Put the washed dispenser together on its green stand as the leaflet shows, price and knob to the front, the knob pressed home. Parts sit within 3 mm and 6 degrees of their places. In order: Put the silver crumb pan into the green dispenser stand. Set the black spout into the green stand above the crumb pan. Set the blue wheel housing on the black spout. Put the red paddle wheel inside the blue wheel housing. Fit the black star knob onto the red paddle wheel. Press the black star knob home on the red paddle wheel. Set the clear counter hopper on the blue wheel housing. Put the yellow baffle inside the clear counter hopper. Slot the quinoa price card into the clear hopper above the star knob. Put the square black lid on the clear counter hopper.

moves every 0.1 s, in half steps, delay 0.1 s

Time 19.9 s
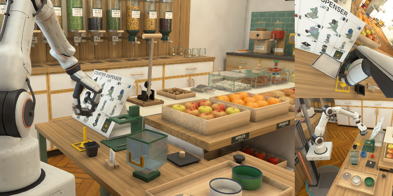C513 R433595585482598498594518528011t521544677i522589678m509564589r486560580l469560572e414478481

R560520429486560499500
R560528431486560495500
R558534433487560493500
R551540440489560491500
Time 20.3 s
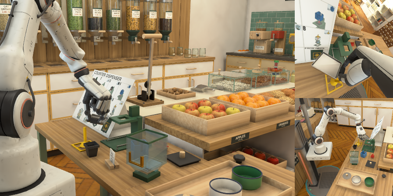C513 R445600571482598498597518483011t521544677i522589678m509564589r485561579l469560572e417479482

R546542450489558487500
R535542465491558485500
R526544478493558483500
R515542491495552484500
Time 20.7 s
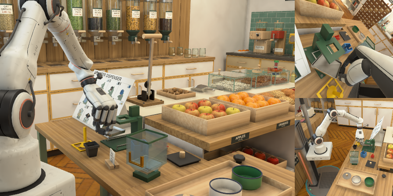C513 R454608562490599499581508442011t521544677i522589678m509564589r485561579l469560572e421485490

R504536504499544486500
R497524510501530490500
R495514510500518494500
R498504506500508498500
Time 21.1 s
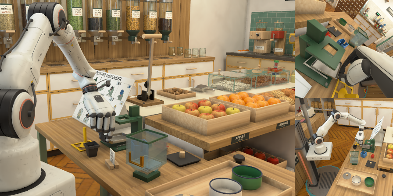C513 R456615563499600499561500421011t521544677i522589678m509564589r485561579l469560572e422495499

R500500500t504525492
hold
hold
R502498498500500498500
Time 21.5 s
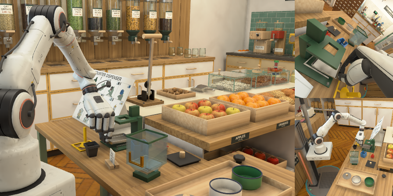C513 R455616564499600499560500420011t522544677i522589678m509564589r485561579l469560572e422497501

R504500500502502496500
R508504505502502494500
R512506505503500492500
R512510505500500494500
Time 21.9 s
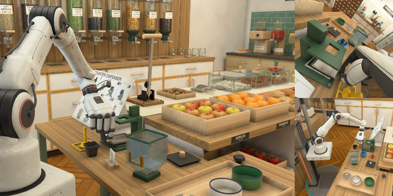C513 R457617565503600500559498419011t522544677i522589678m509564589r485561579l469560572e422498502

R510510503502502494500
R508510503
R504508500
R504504500
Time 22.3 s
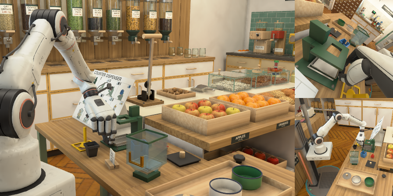C513 R459619566506600501558497419011t522544677i522589678m509564589r485561579l469560572e422500503

R502502498
hold
hold
hold
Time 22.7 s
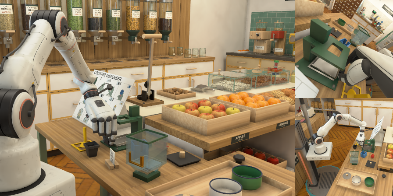C513 R459620566506600501558497419011t522544677i522589678m509564589r485561579l469560572e422500504

R500498498t501513497i501487496
Rt499500500i500499500
Rt500499500i500501500
Rt500499500i500501500
Rt501499500i500502500
R500496498t501498500i500502500
R498490496t500491499i500509499m500497504r500498505l501498504
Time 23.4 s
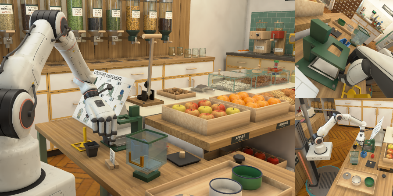C513 R459620566506600501558497419015t522541677i522591679m509564589r485561579l469560572e422500504

R495484494t500487499i500512499m500499505l500498504
R489472487t499484500i499515500m500499510r500497509l501497508
R486460481t499484500i499516500m500499510r500499506l500499505
R483446466498502500500t500488500i500512500m500500508r500500505l500500504
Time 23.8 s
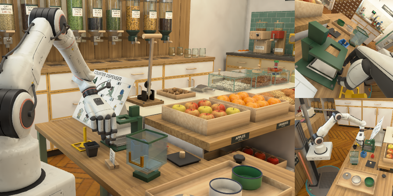C513 R458617565506600501558497419034t522528676i522604678m509562596r486558585l469557577e421498502

R480438454498504502500t500493500m499500505r500500503l501500502
R475444440500506504500r500500503l501500502
R470456429500510506500i500501500m500500502r500500503l501500502
R466476431498512506500r500499502l501500502
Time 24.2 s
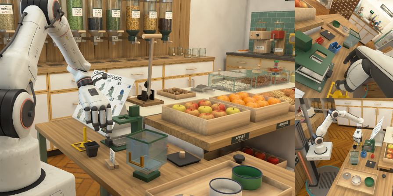C513 R454606558505600501557498418051t521516676i522616678m509562604r486558591l469556582e419487492

R465494441498512506500
R473508458498508506500r500499501l500499501
R482512472498506506500l500499501
R493508487
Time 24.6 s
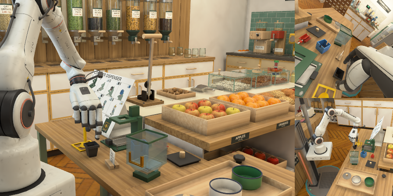C513 R446603543501600501550500413052t521516676i522617678m509562605r486557594l470556584e418480484

hold
hold
R500498498
hold
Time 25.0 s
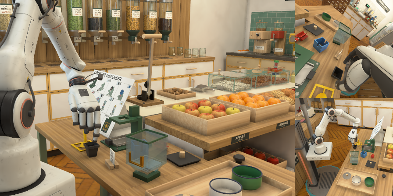C513 R445604542500600500549500413052t521516676i522617678m509562605r486557594l469555585e418480484

hold
hold
R500500498
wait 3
R500502496t500506500i500495500
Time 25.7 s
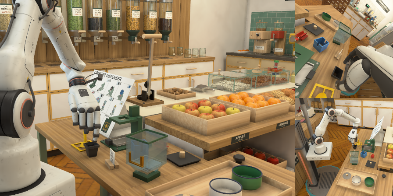C513 R445605542500600500549500413052t521516676i522617678m509562605r486557594l469555585e418481485

R500508496
R500514496i500495500
R500520496t500504500i500495500
R500526496502500500500t500504500i500495500
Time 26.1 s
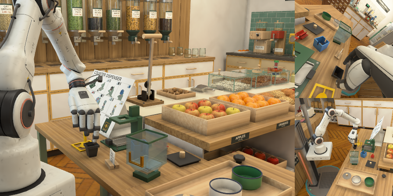C513 R445607542500600500549500413044t521522676i522611678m509562605r486557594l469555585e418481485

R500528496t500504500i500495500
R502522496t500504500i500495500
R502518498t500504500i500495500
R500512498t500504500i500495500
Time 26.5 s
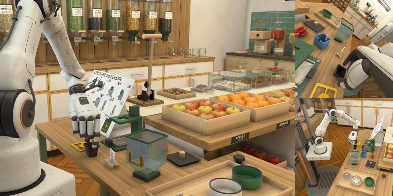C513 R445613542500600500549500413035t521527676i522604678m509562605r486557594l469555585e418483488

R500508498t500504500i500495500
Rt500504500i499495500
Rt500504500i499495500
Rt500502500i500497500
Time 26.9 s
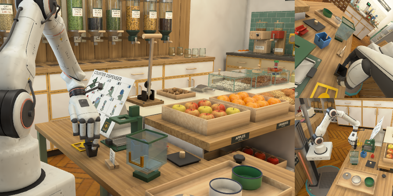C513 R445615542500600500549500413029t521531677i521600678m509562605r486557594l469555585e418484489

Rt501508499i502491498m500500497r500501497l501500498
Rt501515497i502485496m500499495r500500496l501501496
Rt502517496i502483495r500500496
Rt502519496i502483496m500500495r500500496l501501496
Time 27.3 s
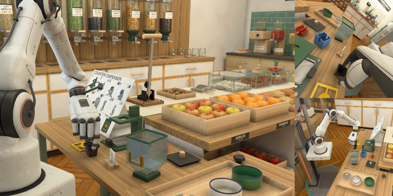C513 R445615542500600501549501413027t521531677i522598678m509562602r486557591l470556582e418484489

R500490498m500500495r500500496l501501497
R502480498m500500496r500501496l501501497
R504460502m500500496r500501496l500501497
R507442509i502482496m500500496r500501496l500501497
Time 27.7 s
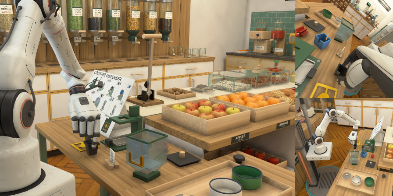C513 R445612542500600501549501413026t521532676i522598678m509561596r486558586l470557577e418483488

R516420519500498500500t501518497m500500496r500501496l500501497
R526410530500496500500m500501497r500501496l500501497
R537408541500496500500
R546412550500496502500t501518496m500502498r499502498l500501498
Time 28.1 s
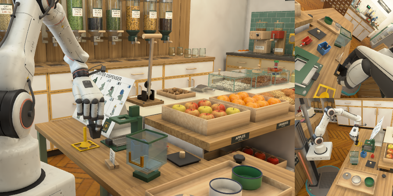C513 R449594548499600501551501414026t521532677i522598678m509562591r486559581l469559573e419480483

R555424559500496502500
R563436565500496500500
R568456572500494498500
R568478574502494498500
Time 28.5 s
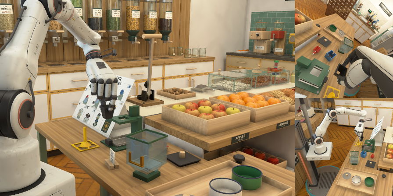C513 R461579561498600500553501415027t521532677i522598678m509564590r486560580l469560572e423483487

R563500565502494498500
R550514554
R533520537502496498500
R518520522
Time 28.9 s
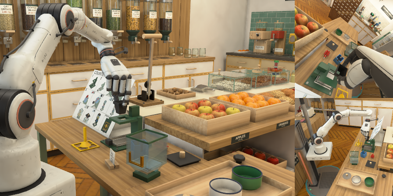C513 R472578574498600500556501417027t521532677i522598678m509564590r486560580l469560572e429496499

R507512509
hold
hold
R500500498502500500500
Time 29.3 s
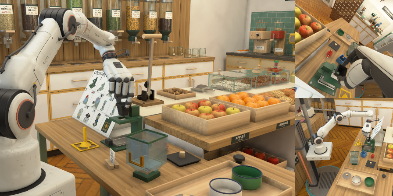C513 R474581577499600501557501418027t521532677i522598678m509564590r486560580l469560572e430499501

hold
hold
R500500498
R500504498
R500514498
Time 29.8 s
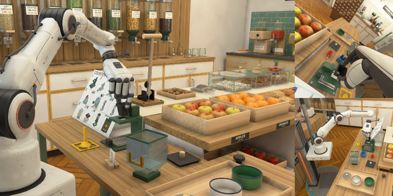C513 R474582577498600501557502418027t521532677i522598678m509564590r486560580l469560572e430499501

R500522498
R500530500500498500500
R500534500
R500532498
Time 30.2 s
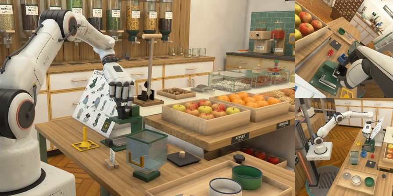C513 R474587577498600501557502418027t521532677i522598678m509564590r486560580l469560572e430500502

R500526496
R500514498
R500508498
hold
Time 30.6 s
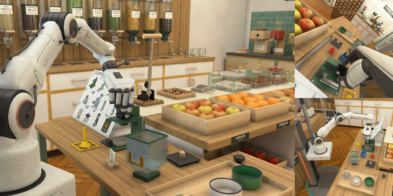C513 R474593577498600501557502418027t521532677i522598678m509564590r486560580l469560572e430502503

hold
hold
Rt501509498i501491498
R500496496t501500500i500499500
Rt500499500i500501500
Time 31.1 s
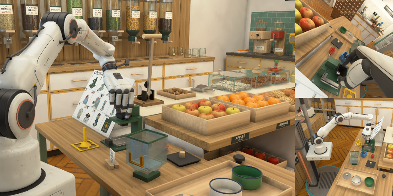C513 R474593578499600501557502418028t521532676i522598678m509564590r486560580l469560572e430502503

R500496498t500499500i500502500
R500490498t500499500i500502500
R502482496t500498500i500502500
R502470494500494500500t500492500i500508500m500499506r500500504l501498504
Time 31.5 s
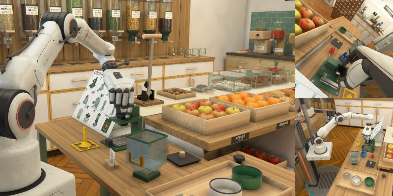C513 R474593577498600501557502418031t521530677i522601678m509564590r486560580l469560572e430502503

R505460488500488500500t500488500i500513500m500498510r500498505l500498504
R510456479500476500500t501485500i500516500m500498510r500496506l501497508
R519460467500466500500i500511500m500500508r500498508l500499505
R526474452500456498500m500500506l500500504
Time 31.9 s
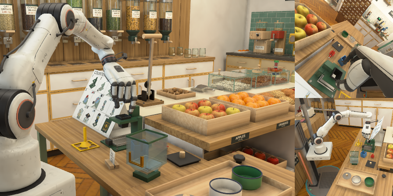C513 R476584574498600501568502427052t521516677i522617678m509561600r486557586l469556579e429495498

R531488442500448498500r500501505l501500502
R534502435500446498500r500500503l501500502
R536514431500446498500l501500502
R536526427500444498500r500500502l500500502
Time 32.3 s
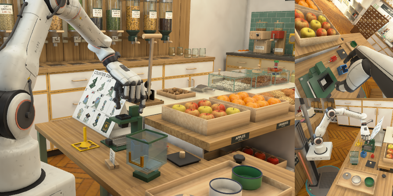C513 R483583562498600500591502458057t522512677i522619678m509561605r486557593l469557582e427480482

R536532429500444496500r500500501l500499502
R534544433502446496500
R529554438502446496500l501499501
R522556448500452498500
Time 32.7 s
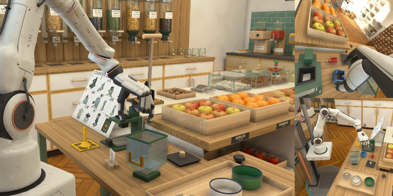C513 R490592548499600500600501500057t522512677i522619678m509561605r486557594l469556584e426470465

R515552461500460498500
R510544475502472498500
R505530484502482498500
R503514492
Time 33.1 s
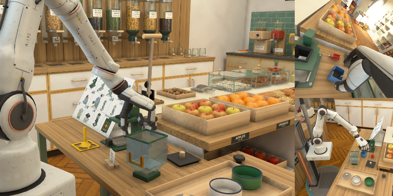C513 R493603541499600500596501527057t522512677i522619678m509561605r486557594l470555585e428468459

hold
R500500498
hold
hold
